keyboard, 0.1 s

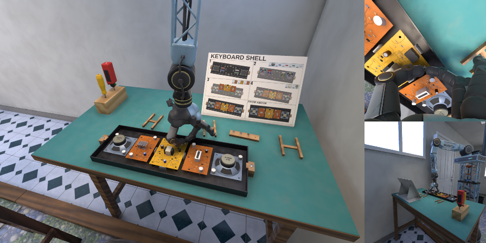R -9 490 522, 0 100 0, 83 0 55, 2, tips 0 -14 158, 30 116 164, 0 11 160, -30 116 164. Base. Camera 523, -2 60 80, 100 4 0

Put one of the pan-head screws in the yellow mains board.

> x1 thumb 0 -1 0 middle 0 1 1
